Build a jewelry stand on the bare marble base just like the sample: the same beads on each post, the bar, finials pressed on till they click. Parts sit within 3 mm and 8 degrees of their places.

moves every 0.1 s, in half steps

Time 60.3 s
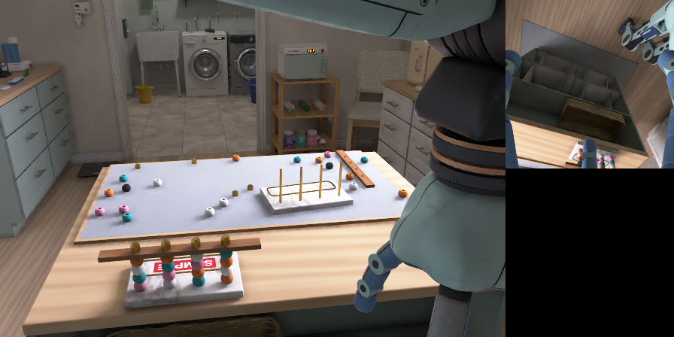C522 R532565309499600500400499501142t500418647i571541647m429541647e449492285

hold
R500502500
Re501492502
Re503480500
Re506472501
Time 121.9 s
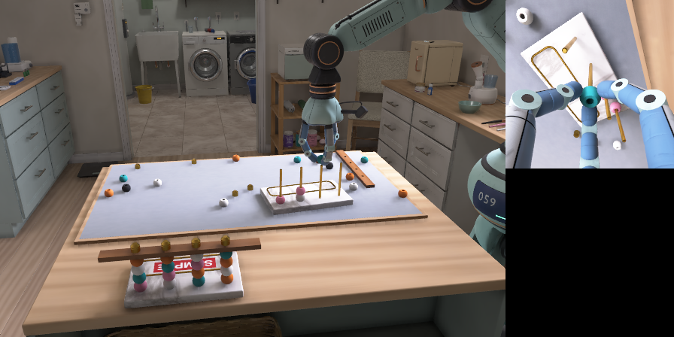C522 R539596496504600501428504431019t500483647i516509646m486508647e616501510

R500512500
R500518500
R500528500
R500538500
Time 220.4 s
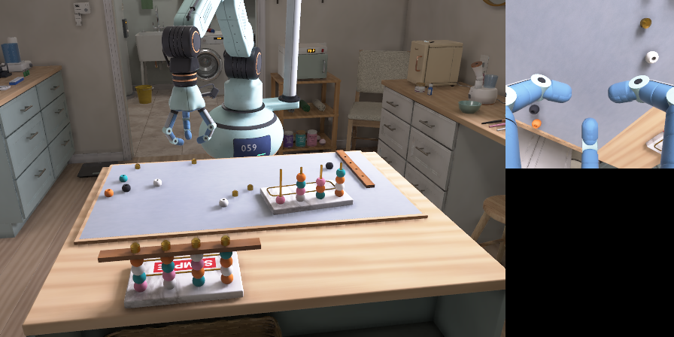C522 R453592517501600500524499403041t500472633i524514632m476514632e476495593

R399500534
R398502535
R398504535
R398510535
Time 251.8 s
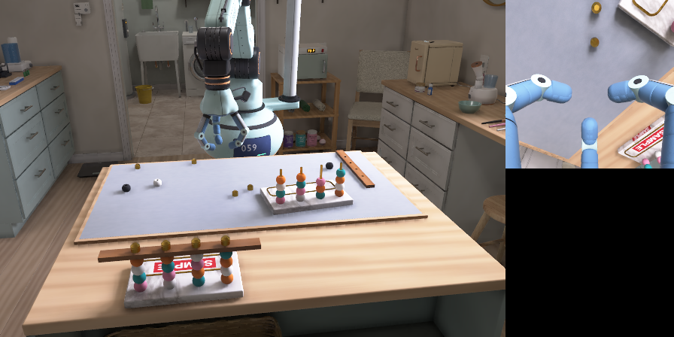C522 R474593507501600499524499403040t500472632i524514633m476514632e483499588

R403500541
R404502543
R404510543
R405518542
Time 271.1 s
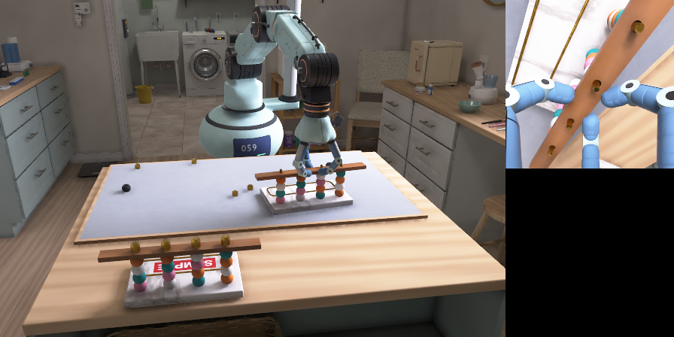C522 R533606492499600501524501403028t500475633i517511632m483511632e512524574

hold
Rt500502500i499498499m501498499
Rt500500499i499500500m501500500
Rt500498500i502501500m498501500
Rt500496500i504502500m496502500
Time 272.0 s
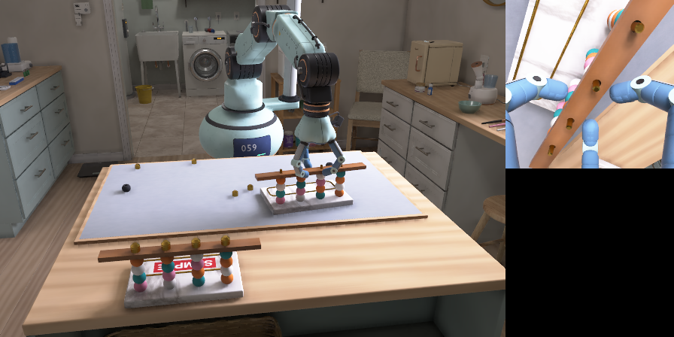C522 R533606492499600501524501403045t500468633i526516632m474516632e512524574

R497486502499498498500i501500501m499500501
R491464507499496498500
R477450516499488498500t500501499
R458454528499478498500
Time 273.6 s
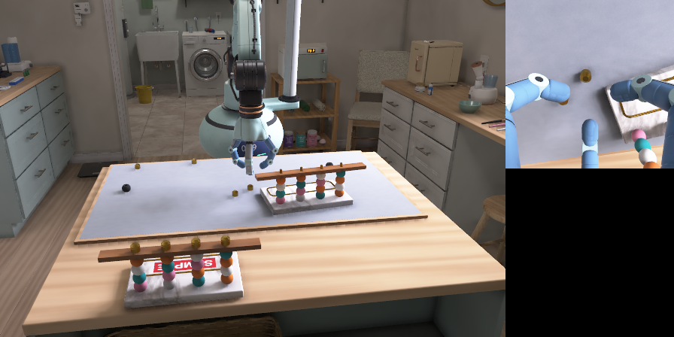C522 R496614517500600499580499440045t500470632i526516633m474515633e494499588

R497538502
R500518500
hold
hold
hold
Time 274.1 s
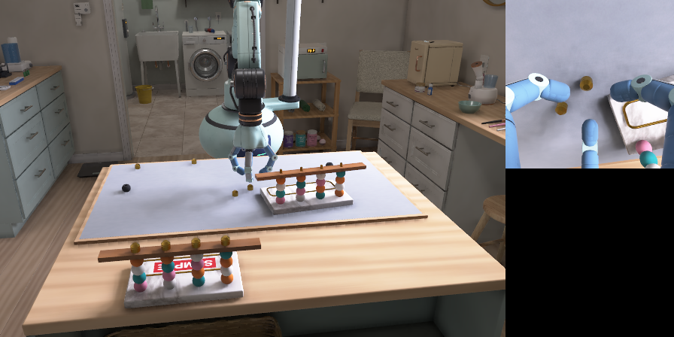C522 R496618518500600500580500440045t500470632i526516633m474516633e494501586

R497512502
R495526504
R497534502
R500532500
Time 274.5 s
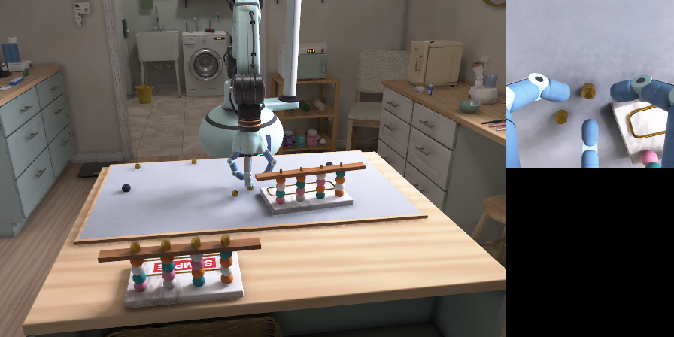C522 R495623518500600500580500440045t500470632i526516633m474516633e493503584

R500526500
R500516500
R500508500
hold
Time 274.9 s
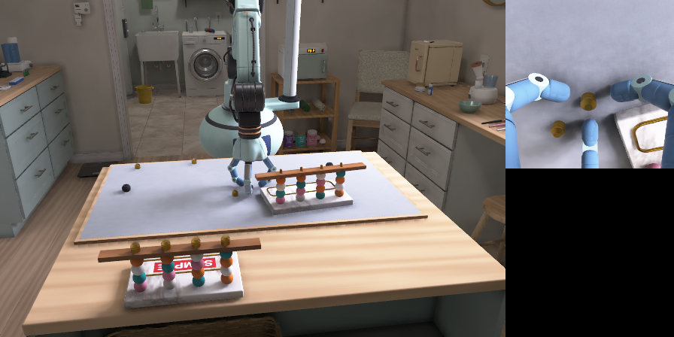C522 R495627518500600500580500440045t500470632i526516633m474516633e493505582

hold
hold
Rt500506501i496497500m505497500
hold
Rt500505500i495497500
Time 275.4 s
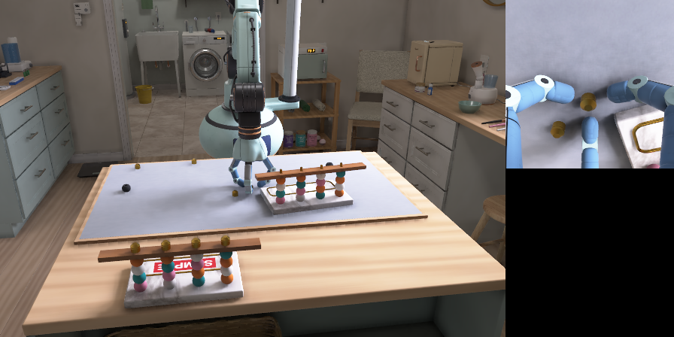C522 R495627518500600500580500440036t500475633i523513633m478513633e493505582

Rt500504500i495497500m505497500
Ri495497500m505497500
Rt500503500i495497500m505497500
Rt500503500i495497500m505497500
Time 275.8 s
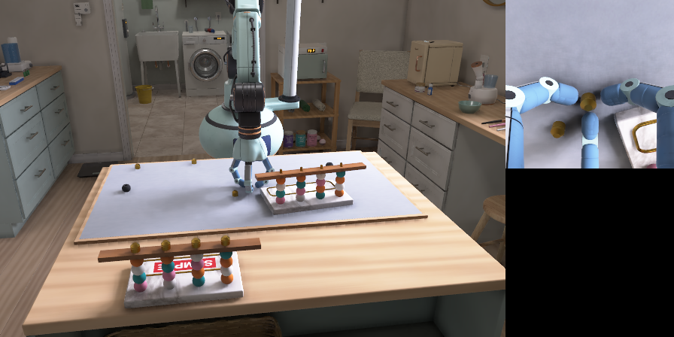C522 R495627518500600500580500440025t500479633i517510633m483510633e493505582

Rt500504500i495497500m505497500
Rt500504500i495497500m505497500
Rt500504500i495497500m505497500
Rt500504499i495497499m505497499
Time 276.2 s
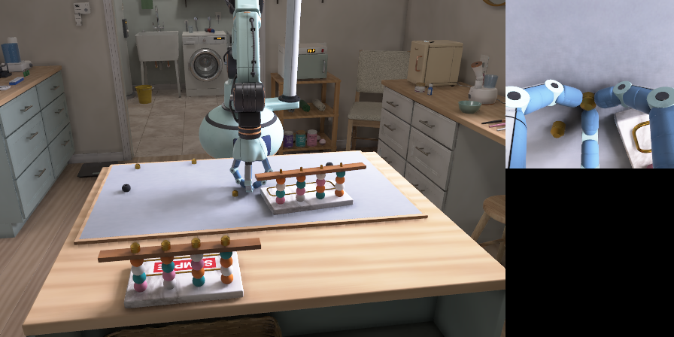C522 R495627518500600500580500440014t500483633i512507633m488507633e493505582

Rt500505499i497499499m501499499
Rt500503497i495497496m505497496
Rt500508494i488493490m512493490
Rt500512490i483489484m518489484
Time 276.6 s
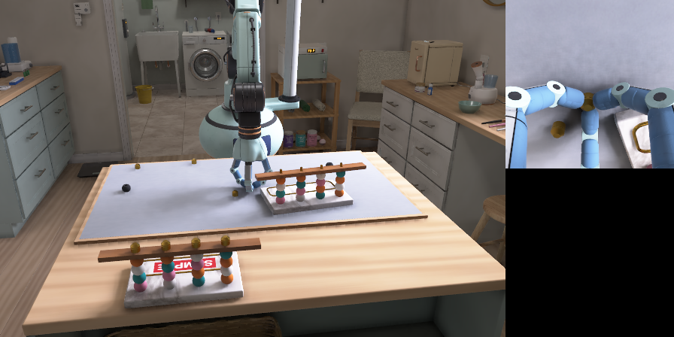C522 R495627518500600500580500440011t500485632i510506632m489506632e493505582

Rt500513490i482489484m518489484
Rt500513491i483490485
hold
R500490500501500502500
R500474500
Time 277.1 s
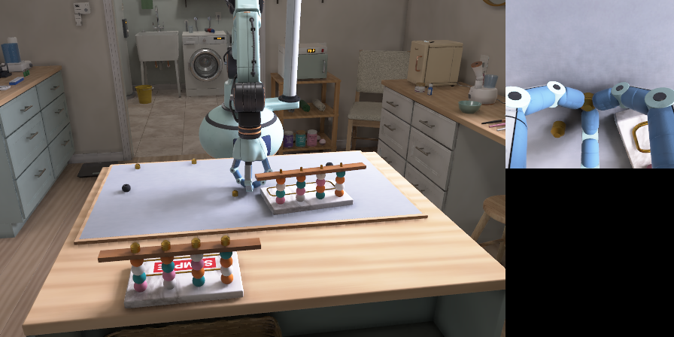C522 R495626518500600500580500440010t500485632i510506632m490507632e494505583

R502454499
R500438500500498500500
R503424498500496500500
R507412489500494500500
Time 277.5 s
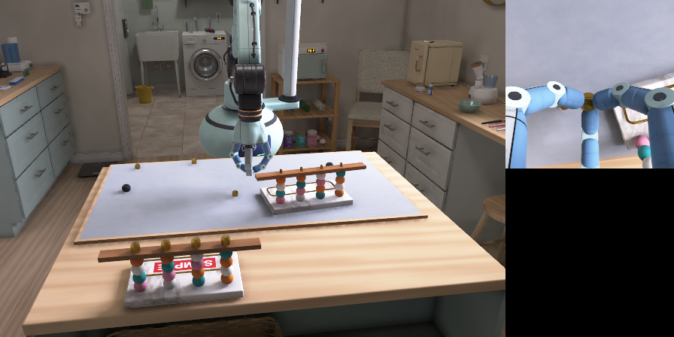C522 R495613518500600500581500442010t500485632i510506632m490507632e493499588

R517412476501488502500
R528420458503482500500
R540442441502480499500
R547468427500478500500
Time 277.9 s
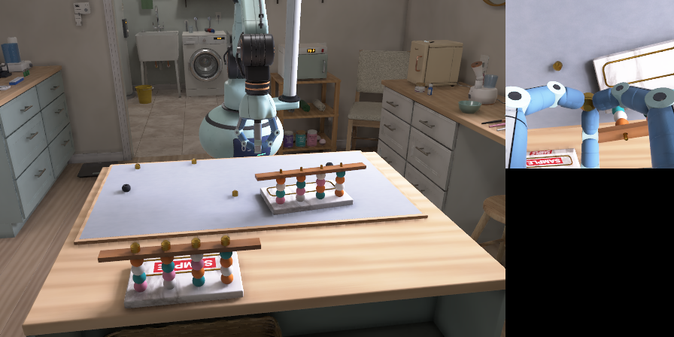C522 R501596509500600501587501451010t500485632i510506632m490507632e496498588

R552486423500476500500
R548498426500476500500
R543502435500480500500
R535504447499484498500
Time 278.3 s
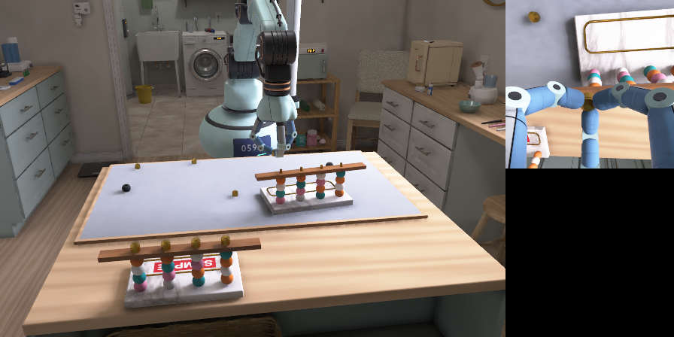C522 R512594493499600501594501467010t500485632i510506632m490507632e501514577

R522502467499490498500
R510502487
hold
R497500500497500500500
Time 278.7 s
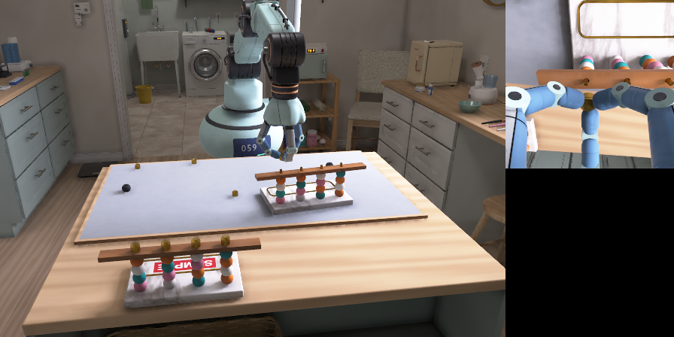C522 R515594489500600501596501471010t500485632i510506632m490507632e502520574

hold
R500500500
hold
hold
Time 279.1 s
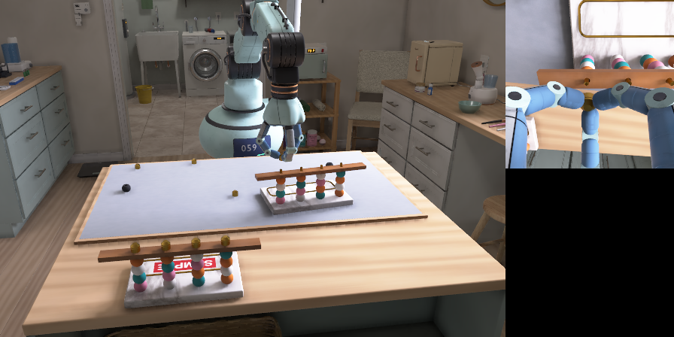C522 R515594489500600500596500472010t500485632i510506632m490507632e502519574

R497512502
R494522505
R495522504
R498518501
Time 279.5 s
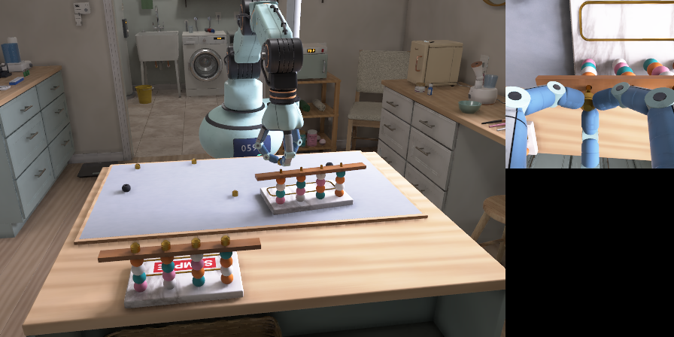C522 R514598490500600500596500472010t500485632i510506632m490507632e502519574

R500514500
R500510500
R500508500
R500510500
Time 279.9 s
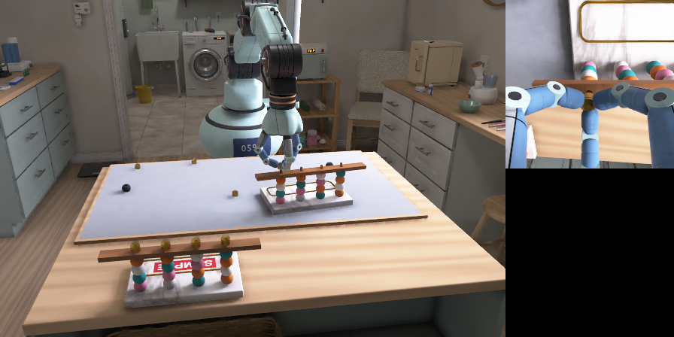C522 R514600489500600500596500472010t500485632i510506632m490507632e502520574

R500510500
R500512500
R500512500
R500512500
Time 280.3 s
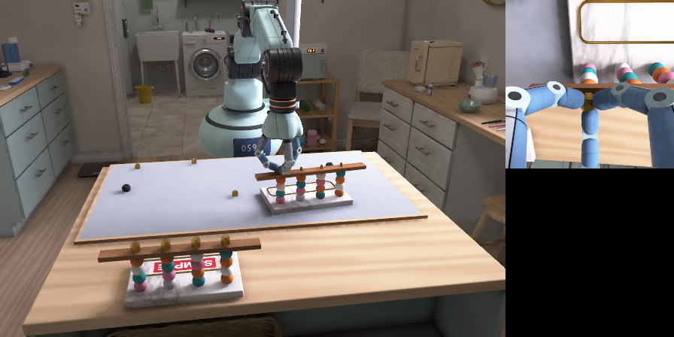C522 R514602489500600500596500472010t500485632i511506632m490507632e502520573

R500516500
R500518500
R500520500
hold
hold
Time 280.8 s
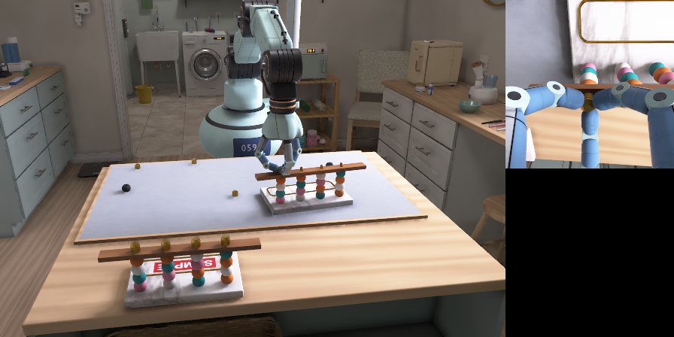C522 R514603489500600499596500472011t500485631i511506631m490507631e502521573

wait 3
R500508500t500510494i486492489m514491489
R500498500t500508496i488493492m512493492
R500494500t500506497i490495494m510494494
R500492500t500505497i492495495m508495495
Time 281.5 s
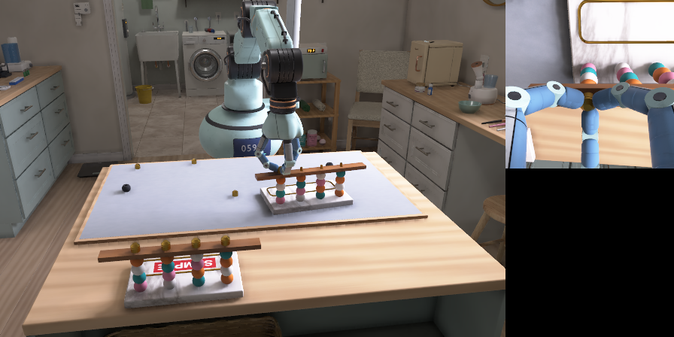C522 R514603489500600500596500472011t500485632i510506632m490506632e502521573

R500492500i493496495m507495495
Rt500504497i494496495m506496495
Ri495497496
Rt500503498m505497496
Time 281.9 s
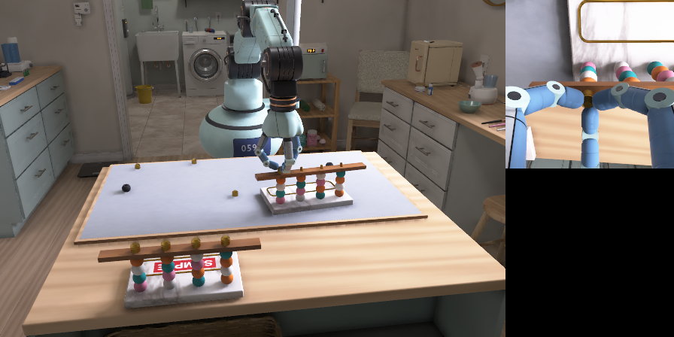C522 R514602489500600500596500472011t500484632i510506632m490506632e502520574

Rt500502498i497498497m504498497
Rt500501499i499499499m501499499
Rt500499500i501501500m499501500
R498500501t500497500i503502500m497502500
Rt500494500i505503500m495503500
Rt500485501i515508500m485508500
Rt500488502
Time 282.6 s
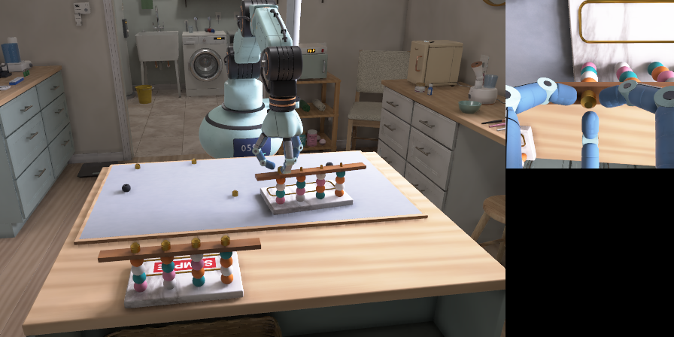C522 R514602489500600500596500472031t500474633i519511632m481511632e502520574

hold
R498496501t500498500
R491478507
R478460515502500499500
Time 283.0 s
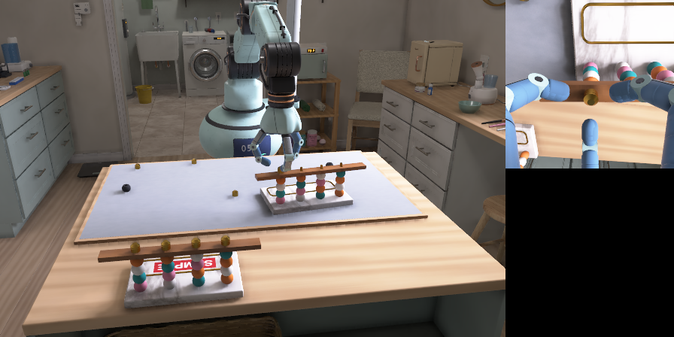C522 R512598490500600500596500472044t500469633i526515632m474515632e501519574

R455464530
R434480545
R420494553
R418510555
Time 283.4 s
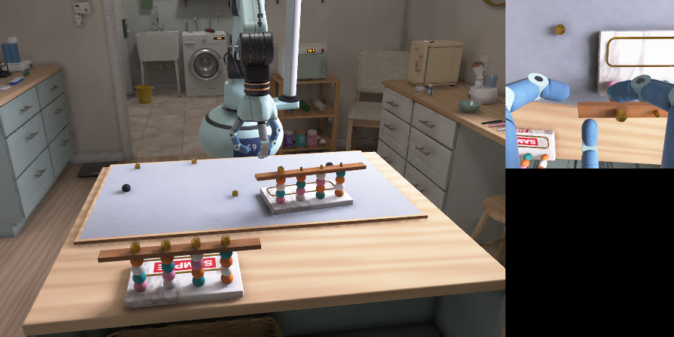C522 R497595500501600500596500472044t500469633i526515632m474515632e495506582

R429536549
R441558539
R460574527
R475578517
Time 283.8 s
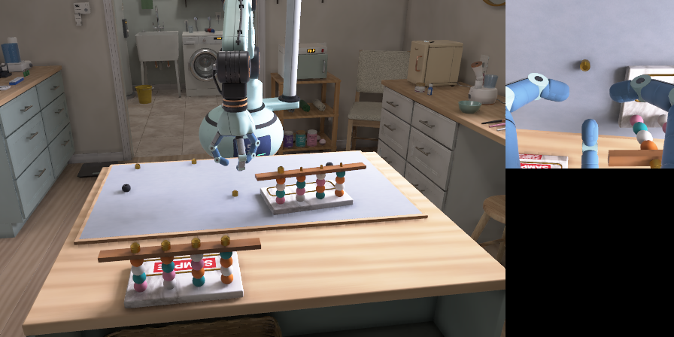C522 R486608508501600501596499472044t500469633i526515632m474515632e489503584

R489570509
R495554504
R498530501
hold
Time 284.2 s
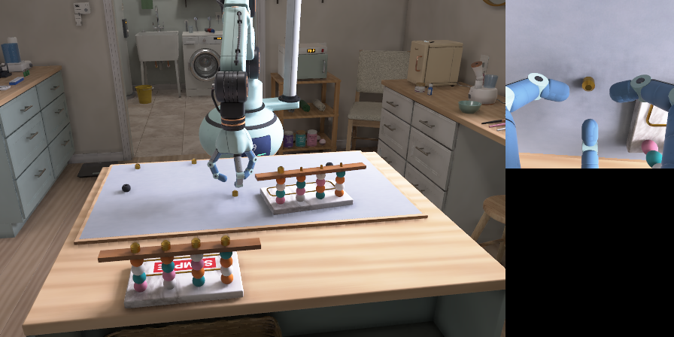C522 R485618509500600501596500472044t500469633i526515632m474515632e488507581

hold
hold
R502514499498500501500
R501528502
R501532502
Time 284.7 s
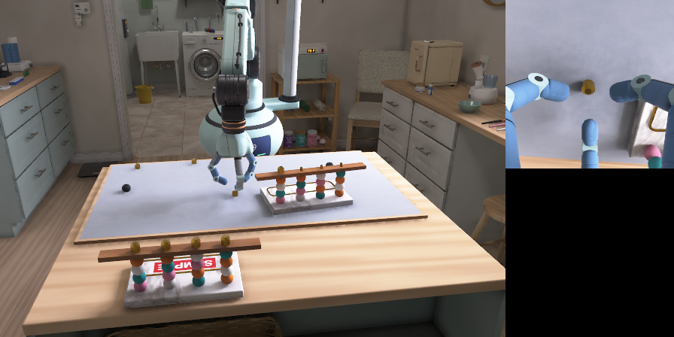C522 R485621509500600500596500472044t500469633i526515632m474515632e488508580

R500532500
R500526500
R500516500
R500508500
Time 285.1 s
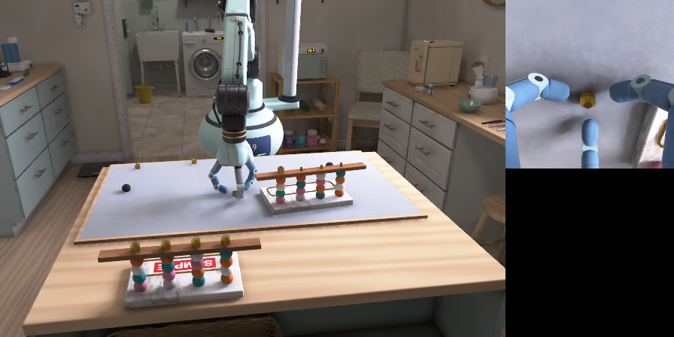C522 R485626509500600500596500472044t500469633i526515632m474515632e488511578

hold
hold
hold
Rt500503499i496498500m504498500
hold
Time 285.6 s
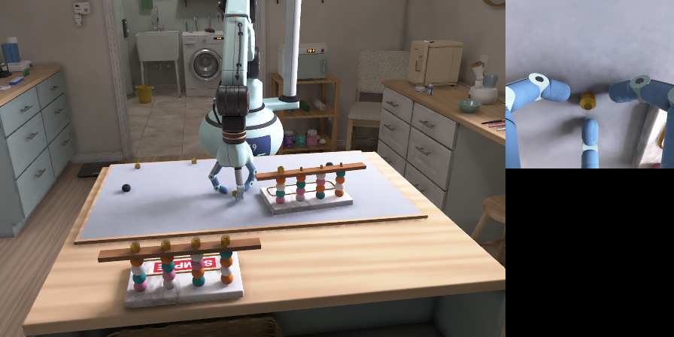C522 R485627509500600500596500472041t500471633i524514632m476514632e488511578

Rt500506500m504498501
Rt500505500i496498500m504497500
Rm504497500
Rt500503500i496498501m505497500
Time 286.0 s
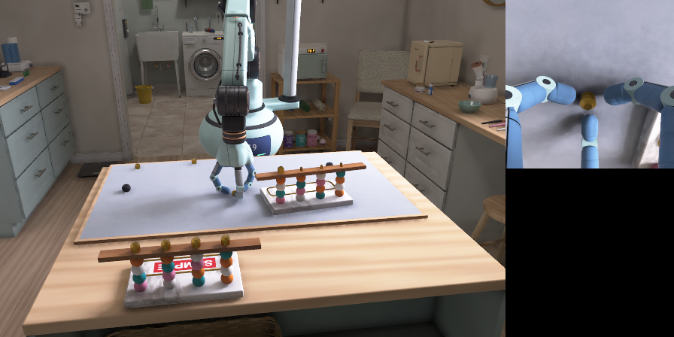C522 R485627509500600500596500472031t500476632i520512632m481511633e488511578

Rt500503500i496498500m504498500
Rt500503500i496497500m504498500
Rt500504500i496497500m505497500
Rt500504500i496497500
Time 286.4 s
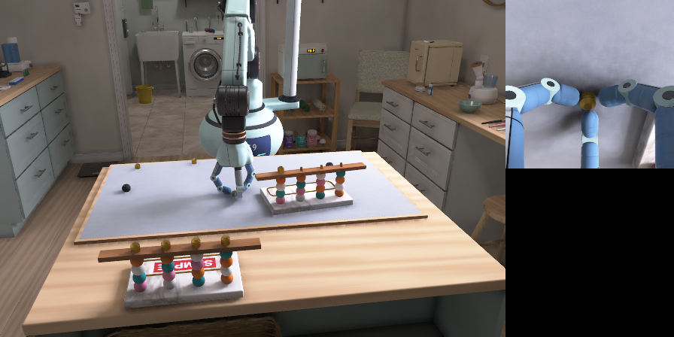C522 R485627509500600500596500472020t500480633i516509633m486508633e488511578

Rt500504500i496498500m505497500
Rt500504500i496498500m505497500
Rt500504500i496498500m505497500
Rt500499500i496498500m500500499
Rt500502498i496498497m505497496
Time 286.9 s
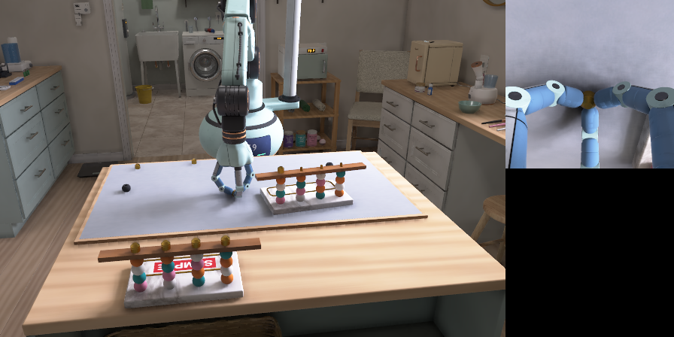C522 R485626509500600500596500472013t500484633i512507633m489506634e488511578

Rt500508494i490494491m512493490
Rt500511493i488493489m515491488
Rm513492490
hold
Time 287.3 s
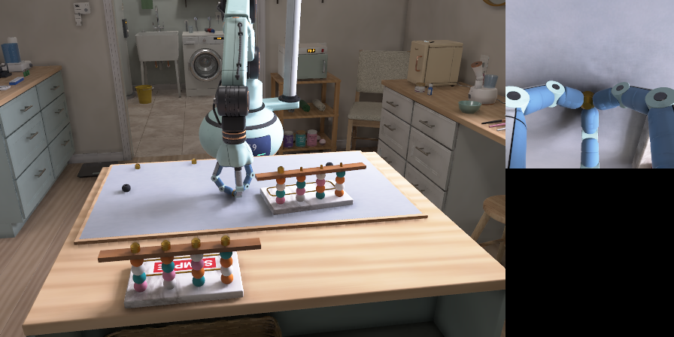C522 R485627509500600500596500472010t500484632i511506632m490506632e488511578

hold
R500492500
R501476502
R501456502
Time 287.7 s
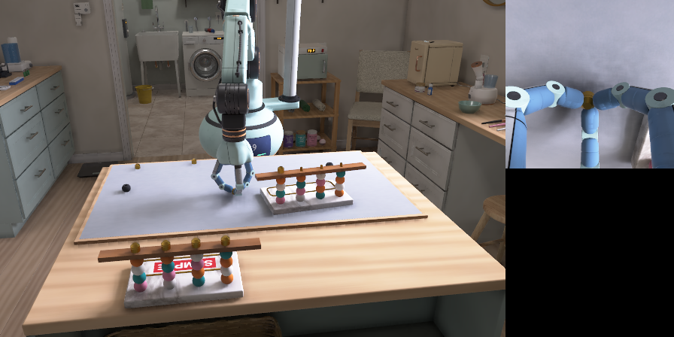C522 R485624509500600500596500472010t500484632i511506632m490506632e488510579

R500440500
R506426498
R513416494
R527416489
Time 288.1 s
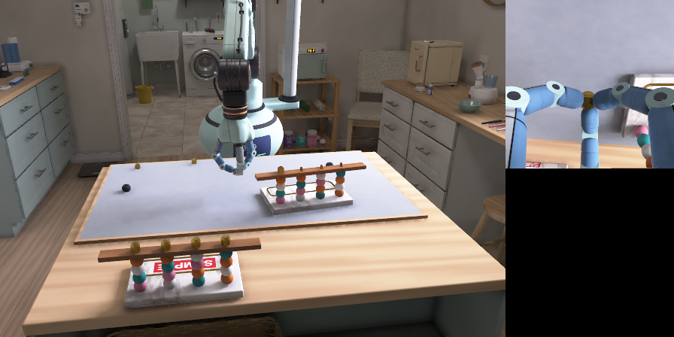C522 R487609509500600500596500471010t500484632i511506632m490506632e489503584

R546422481t500510493i487492489m513491489
R564442475t500512493i486491488m515490488
R578462469t500513492i484490486m517489486
R585480466t500512492i485491487m516490487
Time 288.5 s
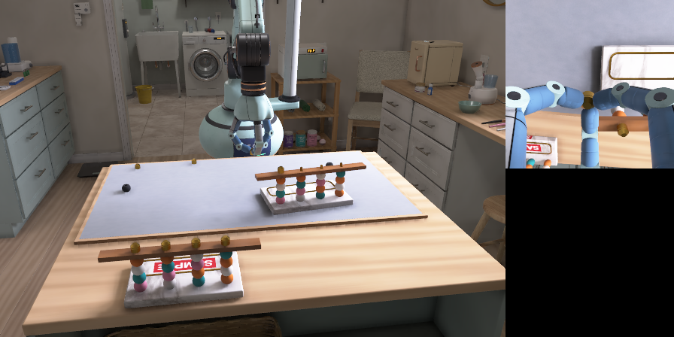C522 R500595503500600500596500472010t500484632i511506632m491506632e495502585

R588492463t500510493i487492489m513491489
R587498464t500510494i488492490m512492490
R581500467
R569502471
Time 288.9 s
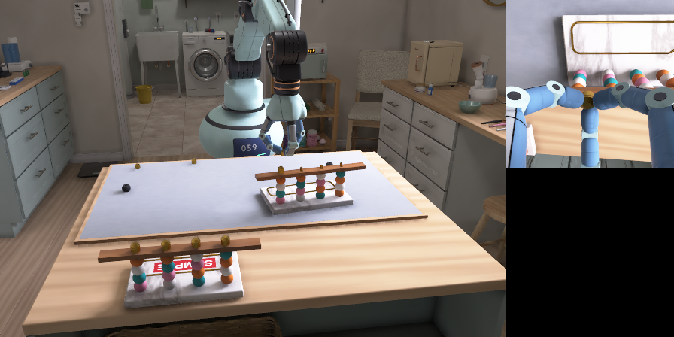C522 R518594496499600500596501472010t500484632i511506632m491506633e504512579

R555502477
R537500486
hold
hold
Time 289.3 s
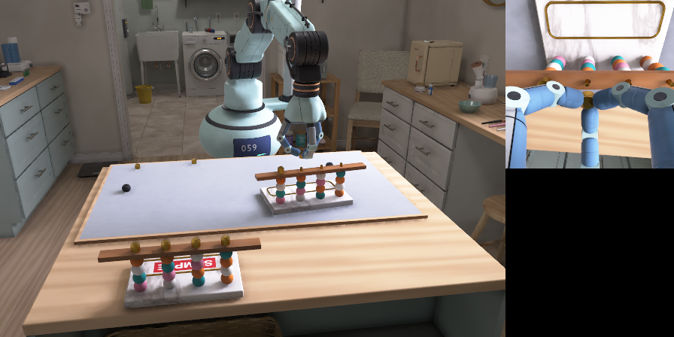C522 R527594492499600500596501472010t500484632i511506632m491506633e508518576

hold
R499512498503498500500
R498524497505498503500
R499526498
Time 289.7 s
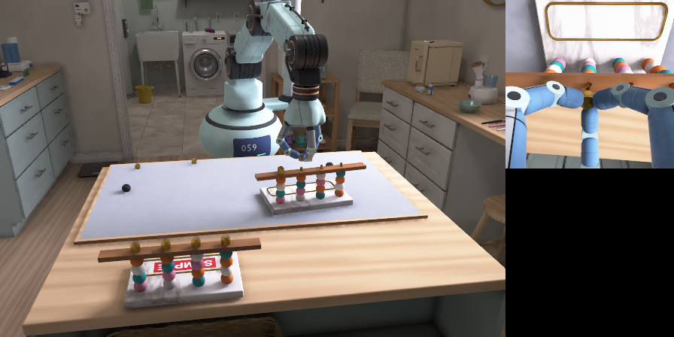C522 R526597492498600502596502472010t500484632i511506632m491506633e508521575

R500518500
R498512501
R500510500
R500510500
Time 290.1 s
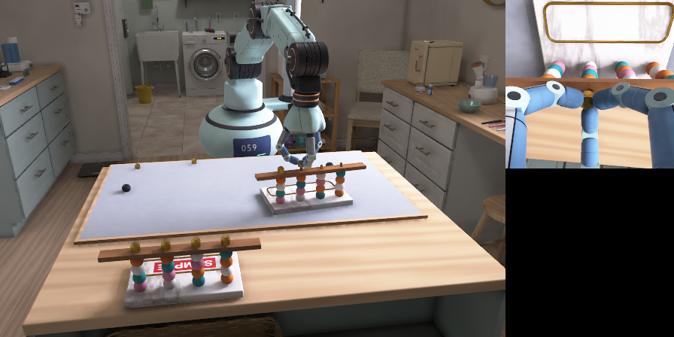C522 R526600492498600502596503472010t500484632i511506632m491506633e508522574

R500510500
R500508500
R500510500
R500512500
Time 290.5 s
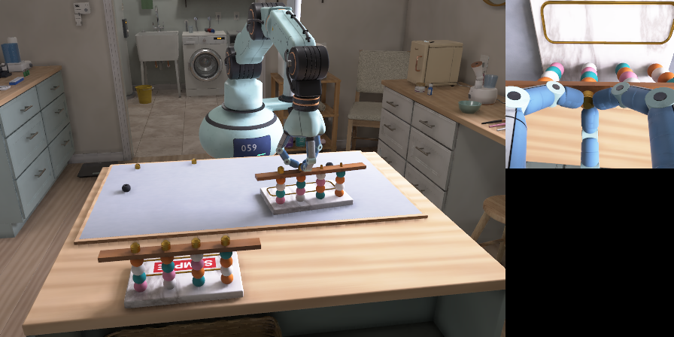C522 R526602492498600502596503472010t500484632i511506632m491506632e509522574

R500512500m511491491
R500518500t500511493i486491488m513490489
R500522500t500513492i485490486m515489487
Rt500514491i483489485m516488485
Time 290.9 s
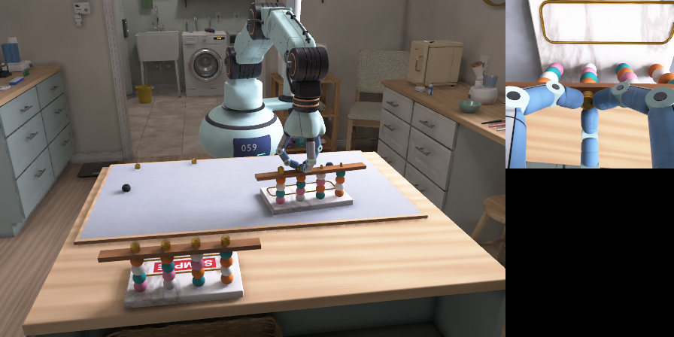C522 R527602492498600502596502472010t500484632i511506632m491506632e509522574

Ri483490485m518490484
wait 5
R499508498t500511494i486492490m514491489
R499500498t500509495i489494492m512493491
R499494498t500507496i491495494m510494493
